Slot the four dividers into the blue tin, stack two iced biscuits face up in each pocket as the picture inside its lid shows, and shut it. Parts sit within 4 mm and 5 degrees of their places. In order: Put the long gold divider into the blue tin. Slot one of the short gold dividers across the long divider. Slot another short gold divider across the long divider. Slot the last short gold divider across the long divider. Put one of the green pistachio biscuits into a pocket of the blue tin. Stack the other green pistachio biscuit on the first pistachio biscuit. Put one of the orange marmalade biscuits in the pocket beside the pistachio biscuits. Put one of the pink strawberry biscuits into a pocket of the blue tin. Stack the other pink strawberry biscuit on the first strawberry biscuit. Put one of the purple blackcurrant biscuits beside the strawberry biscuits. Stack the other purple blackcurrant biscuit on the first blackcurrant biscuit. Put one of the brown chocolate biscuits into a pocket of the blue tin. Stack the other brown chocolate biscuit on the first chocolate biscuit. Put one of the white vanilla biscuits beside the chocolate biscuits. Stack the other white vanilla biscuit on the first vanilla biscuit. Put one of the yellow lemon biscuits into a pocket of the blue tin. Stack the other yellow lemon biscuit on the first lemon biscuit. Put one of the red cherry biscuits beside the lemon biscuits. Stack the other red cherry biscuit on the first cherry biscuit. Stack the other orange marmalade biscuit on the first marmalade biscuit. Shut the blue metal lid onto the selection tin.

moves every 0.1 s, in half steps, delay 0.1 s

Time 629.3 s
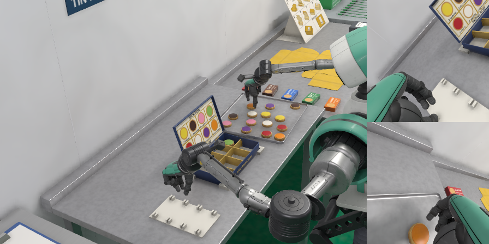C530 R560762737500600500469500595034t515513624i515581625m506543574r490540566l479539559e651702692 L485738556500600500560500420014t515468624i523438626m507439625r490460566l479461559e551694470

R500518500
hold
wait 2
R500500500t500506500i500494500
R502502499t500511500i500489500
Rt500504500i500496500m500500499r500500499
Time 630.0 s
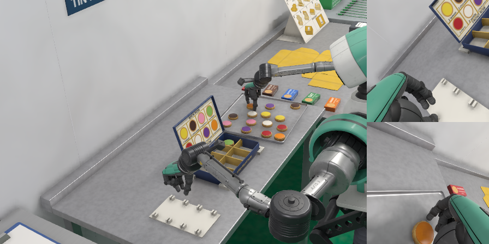C530 R560765737500600500469500595033t515514624i515579625m506543574r490540566l479539559e651703692 L485737556500600500560500420014t515468624i523438626m507439625r490460566l479461559e551694470

Rt500506499i500495499m500500497r500500497l500500498
Rt501506499i501493499
Rm500500497r500500497l501500497
R500496500m500500497r500500497
R500490500t500506499m500500497l501500498
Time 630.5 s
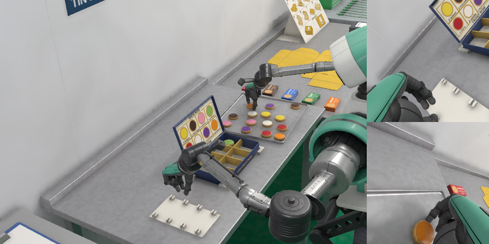C530 R561765737500600500469500595025t515519624i515575625m506543571r490540563l479539557e651703692 L485737556500600500560500420014t515468624i523438626m507439625r490460566l479461559e551694470

R499474496m500500497r500501498l500501498
R497460486
R492458452
R487466417i500494499m500501499r500501499l500500499
R481474396
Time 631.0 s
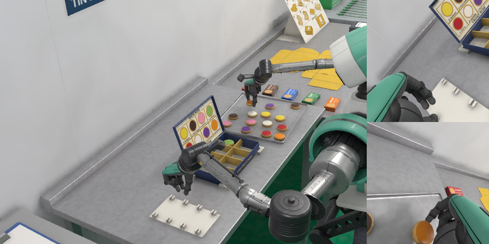C530 R559758731500600500469500595025t515519624i515574625m506544567r490540560l479540554e652701693 L485737556500600500560500420014t515468624i523438626m507439625r490460566l479461559e551694470

R479482388
R478488384
R478490384
R478490384
R480492383
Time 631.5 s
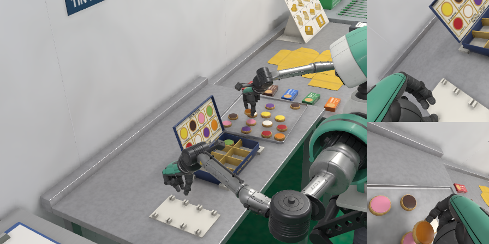C530 R554753702500600500469500595025t515519624i515574625m506544567r490541560l478540554e648701692 L485737556500600500560500420014t515468624i523438626m507439625r490460566l479461559e551694470

R480496383e446502489
R478498384
R478498384
R478500384
R479502386e427490473
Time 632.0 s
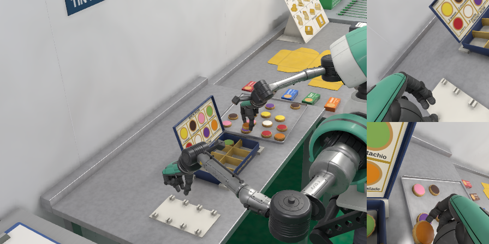C530 R549752671500600500469500595025t515519624i515574625m506544567r490541560l478540554e634703689 L485737556500600500560500420014t515468624i523438626m507439625r490460566l479461559e551694470

R481502391e426468471
R485500413e438462473
R489502440e454470477
R495500470e478484487
Re494494496
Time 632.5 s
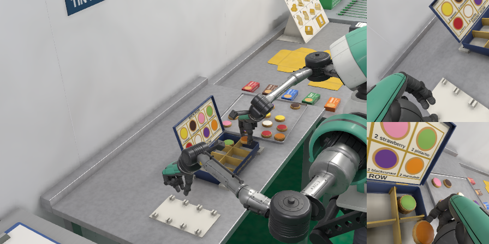C530 R545753649500600501469499595025t515519624i515574625m506544567r490541560l478540554e618697682 L485738556500600500560500420014t515468624i523438626m507439625r490460566l479461559e551694470

hold
hold
R500518500
R500536500
R502544499
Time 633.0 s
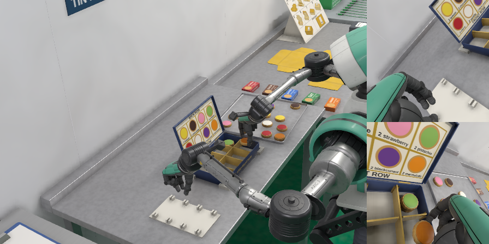C530 R545756649500600500469500595025t515519624i515574625m506544567r490541560l478540554e617697681 L485738556500600500560500420014t515468624i523438626m507439625r490460566l479461559e551694470

R503538501t500504500i501496500
R503526501t500501500i500499500
R500510500t500499500i500501500
R500502500499498498500t500499500i500501500
Rt500498500i500502500
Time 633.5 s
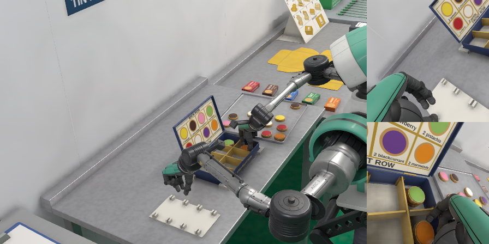C530 R545762649500600500469500595027t515518624i515575625m506544567r490541560l478540554e617700681 L485737556500600500560500420014t515468624i523438626m507439625r490460566l479461559e551694470

R500498500500500500500
Ri500502500
Rt500498500
Ri500503500
hold
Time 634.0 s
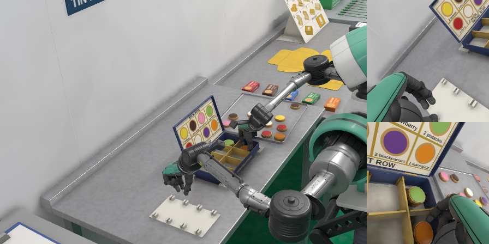C530 R545762649501600500469500595028t515517624i515576625m506544567r490541560l478540554e617700681 L485738556500600500560500420014t515468624i523438626m507439625r490460566l479461559e551694470

hold
R501480502t499498500
R502460506t499496499i499504499
R508456531t500496500i500504500m500499503r500500502l500500502
R513466561i500502500m500499505r500500503
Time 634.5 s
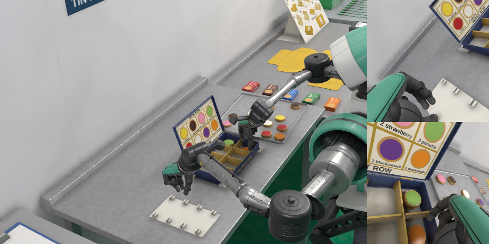C530 R545757650500600500469500595033t515514624i515579625m506544567r490541560l478540554e617699681 L485738556500600500560500420014t515468624i523438626m507439625r490460566l479461559e551694470

R520480589m500500505r500500503
R520488600m500500504r500500503l500500502
R521494603t500501500m500500503
R521498603r500500502l500500502
R523502603r500500502
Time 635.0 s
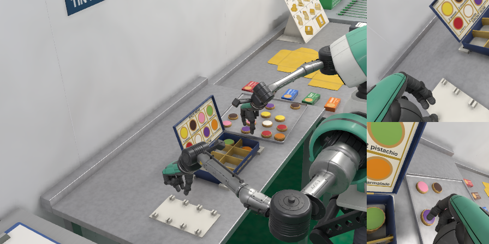C530 R550753674501600500469501595035t515512624i515581625m506543573r490541564l478540557e632695689 L485737556500600500560500420014t515468624i523438626m507439625r490460566l479461559e551694470

R522506601
R521508597501502502500r500499501l501500501
R518512590
R513516566l501499501
R509520539
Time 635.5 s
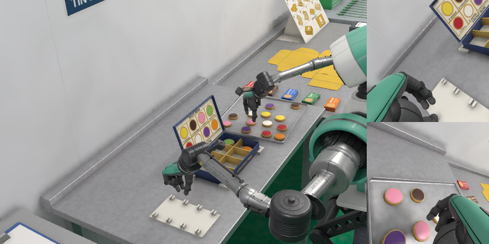C530 R555756699500600499470501595034t515513624i515581625m506544574r490540566l479540559e646694692 L485737556500600500560500420014t515468624i523438626m507439625r490460566l479461559e551694470

R504516516
hold
hold
R500498500
R500500500
R501512502
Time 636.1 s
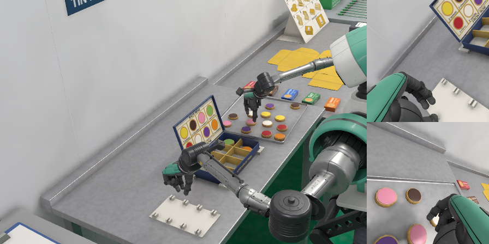C530 R556758702500600500470500595034t515513624i515581625m506544574r490540566l479539559e648695693 L485737556500600500560500420014t515468624i523438626m507439625r490460566l479461559e551694470

R501528502
R503532501
R503528501
R501518502
hold
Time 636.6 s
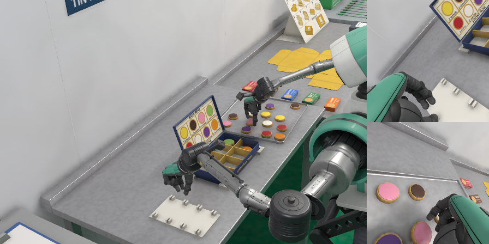C530 R556764702500600500469500595034t515513624i515581625m506544574r490540566l479539559e647697692 L485738556500600500560500420014t515468624i523438626m507439625r490460566l479461559e551694470

hold
hold
R502500499t500506500i500494500
Rt500511500i500489500
R502502499t500504500i501496500m500500499r500500499
Rt500505499i501495499m500500497r500500497l500500498
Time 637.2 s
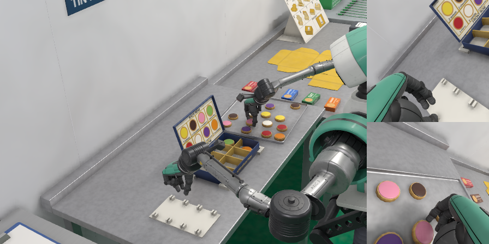C530 R556765702500600500470500595026t515519625i515575626m506543574r490540566l479539559e647698692 L485737556500600500560500420014t515468624i523438626m507439625r490460566l479461559e551694470

Rt500506499i501493499
Rm500500497r500500497l500500497
R500498500i500494500m500500497r500500497
R499492498m500500497l501501498
R499478496m500500497r500501498l500501498
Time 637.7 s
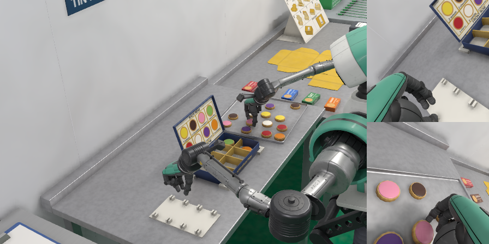C530 R556765702500600500470500595025t515519624i515575626m506544569r490540562l479539556e647698692 L485738556500600500560500420014t515468624i523438626m507439625r490460566l479461559e551694470

R496464491
R485460467
R471464438r500501499l500500499
R459472417
R456480410
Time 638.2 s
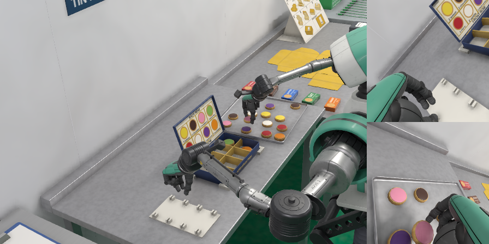C530 R552757693500600500470500595025t515519624i515574626m506544567r490541560l478540554e644696692 L485737556500600500560500420014t515468624i523438626m507439625r490460566l479461559e551694470

R454486406
R453488407e423494474
R449490408
R446492412499498498500
R442494413
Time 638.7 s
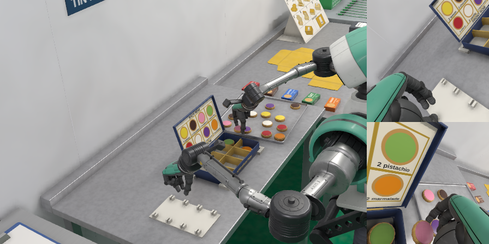C530 R540753669500600500470500595025t515519624i515574626m506544567r490541559l478540554e625695686 L485738556500600500560500420014t515468624i523438626m507439625r490460566l479461559e551694470

R439496416
R437500422
R439502432
R450504449
R465504465
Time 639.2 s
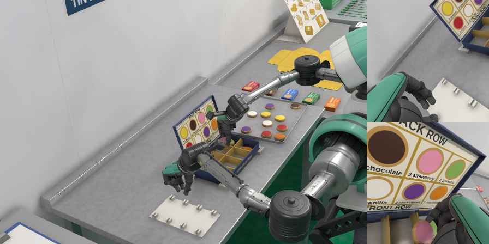C530 R525753651501600500469501595025t515519624i515574626m506544567r490541559l478540554e605696672 L485737556500600500560500420014t515468624i523438626m507439625r490460566l479461559e551694470

R482502481
hold
hold
hold
hold
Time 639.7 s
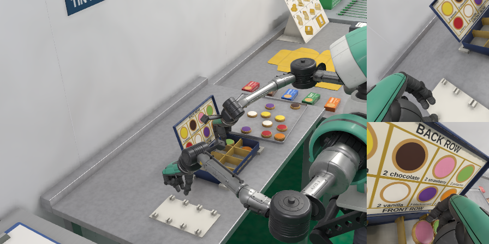C530 R521754646501600500469500595025t515519624i515574626m506544567r490541559l478540554e601696667 L485737556500600500560500420014t515468624i523438626m507439625r490460566l479461559e551694470

R500516504
R500532506501500502500
R500540506
R501536502t501504499i501496499
R500522500t500501500i500499500
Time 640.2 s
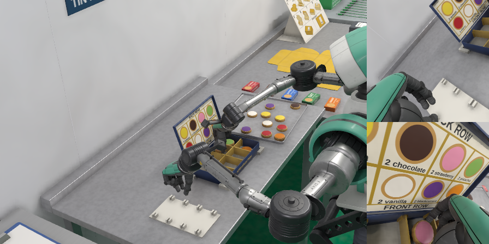C530 R520760647500600500469500595025t515519624i515574626m506544567r490541559l478540554e601699667 L485738556500600500560500420014t515468624i523438626m507439625r490460566l479461559e551694470

R500508500500502500500t500499500i500501500
Rt500499500i500501500
Rt500498500i500502500
Rt500498500i500503500
Rt500498500
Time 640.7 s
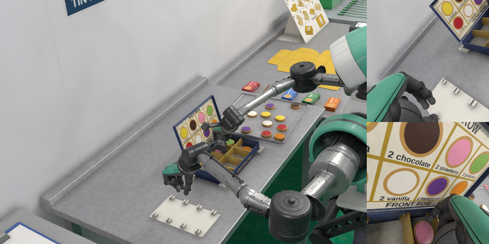C530 R520762647500600500469500595028t515517624i515575626m506544567r490541559l478540554e601700667 L485737556500600500560500420014t515468624i523438626m507439625r490460566l479461559e551694470

Rt500499500i500504500
hold
Ri500504500
hold
R501498502i499504500
R501478502
R504458505t500498500i499507500
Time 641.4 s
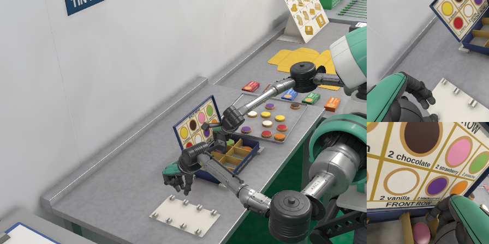C530 R520762647500600500469500595030t515516624i515577626m506544567r490541559l478540554e601700667 L485737556500600500560500420014t515468624i523438626m507439625r490460566l479461559e551694470

R526452522500498500500t500497500i500506500m500500504r500500502l500499502
R550458545500496500500i501501500m500500505r500500503l501498503
R566468564500492500500i501498500m500500506r500500504l501498503
R570476575499488498500l501499502
R561484584499482498500i500498500l500500502
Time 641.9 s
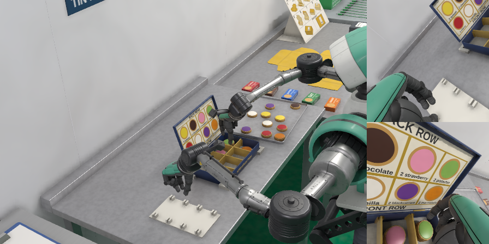C530 R529752655499600500467499594035t515513624i515583626m506543572r490541562l479538556e610695677 L485738556500600501560500420014t515468624i523438626m507439625r490460566l479461559e551694470

R543486586500474500500m500500501r499500502
R517496586500468500500
R494506584500464500500l500501501
R479514590500464500500r500499501
R473518596500464500500l500500501
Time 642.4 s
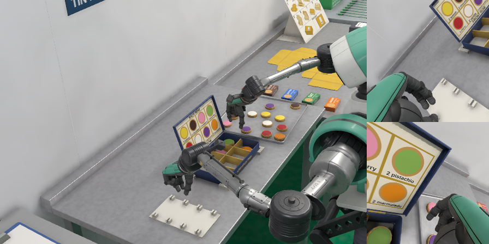C530 R537750677500600500445500583035t515513624i515581626m506543574r490541565l479539559e630692689 L485737556500600500560500420014t515468624i523438626m507439625r490460566l479461559e551694470

R474522598500466500500
R476524591501470502500
R481526567501478502500
R488526541501488502500
R494518517501494502500
